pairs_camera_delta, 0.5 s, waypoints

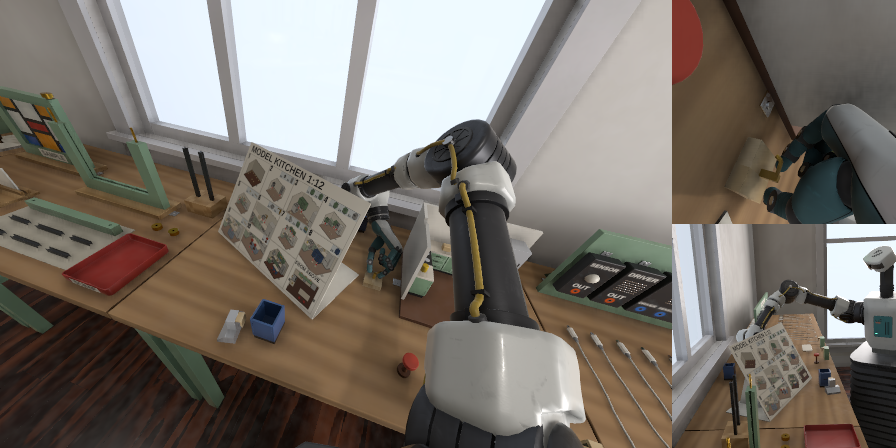R 110 130 619, -46 89 -5, 87 44 -24, 8, tips 15 31 124, 15 63 125, 6 44 74, -10 40 66, -21 39 59. Base. Head -45 30. Camera 503, 13 -79 -61

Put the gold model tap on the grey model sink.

position x=+0 y=+6 z=+4 rotation rx=+0.1 ry=+0.0 rz=+0.0 grip=+1 thumb thumb_x=+0 thumb_y=+0 thumb_z=+0 index index_x=-1 index_y=+0 index_z=+0 middle middle_x=+0 middle_y=+0 middle_z=+0 ring ring_x=+0 ring_y=+0 ring_z=+0 little little_x=+0 little_y=+0 little_z=+0 | base forward=+0 left=+0 turn_left=+0.0
